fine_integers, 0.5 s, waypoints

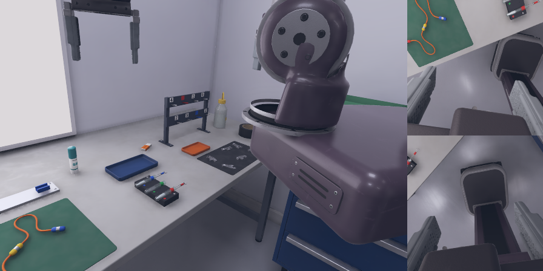R 347 38 419, 0 0 -100, 0 -100 0, 94. L 298 447 424, 0 0 -100, 0 -100 0, 94. Base. Camera -224 410 465, 88 -30 -37, -29 -95 8
34747,3835,41917,31392,3,-21,9400,29761,44674,42379,31388,-2,-8,9400,0,0,0

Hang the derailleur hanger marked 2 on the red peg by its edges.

34793,3833,41904,31406,0,-12,9400,29818,44657,42377,31405,-2,-10,9400,5278,-4277,2967
